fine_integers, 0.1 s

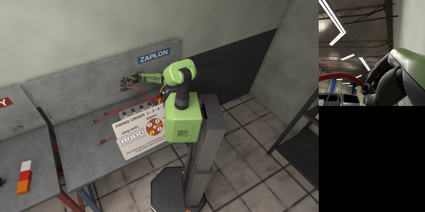R 405 -437 335, 34 92 -21, 46 3 89, 15, tips 14 31 124, 23 61 126, 7 61 125, -10 43 56. Base. Camera 168 653 1348, -1 -67 -75, -100 3 -1
40526,-43700,33463,-9280,-22200,-19444,1513,1411,3052,12441,2273,6061,12565,683,6068,12473,-993,4326,5586,0,0,0

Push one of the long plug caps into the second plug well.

39997,-44075,31301,-10694,-21251,-18127,46,1836,4860,11848,2107,4944,12165,616,5520,12263,-992,4334,5589,10,0,2
